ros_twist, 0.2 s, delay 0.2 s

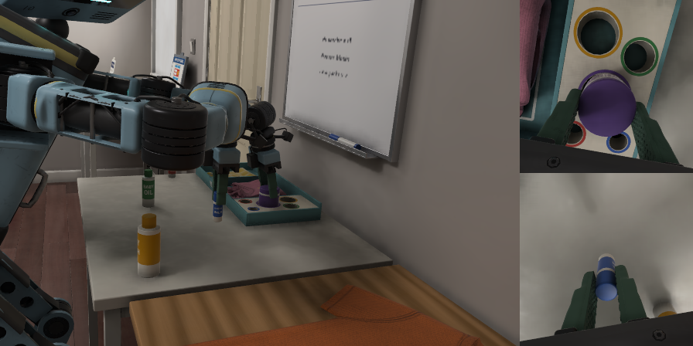R 451 -238 905, -1 1 -100, 0 -100 -1, 20. L 649 -66 856, 21 0 -98, 0 -100 0, 53. Base. Camera 130 -1210 1248, 38 89 -26, 92 -37 7

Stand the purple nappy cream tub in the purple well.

right_twist: {linear: {x: 0.000, y: 0.000, z: 0.000}, angular: {x: 0.00, y: 0.00, z: 0.00}}
right_gripper: {position: 0.017}
left_twist: {linear: {x: 0.000, y: 0.001, z: -0.016}, angular: {x: 0.00, y: 0.00, z: 0.00}}
left_gripper: {position: 0.050}
cmd_vel: {linear: {x: 0.000, y: 0.000}, angular: {z: 0.00}}
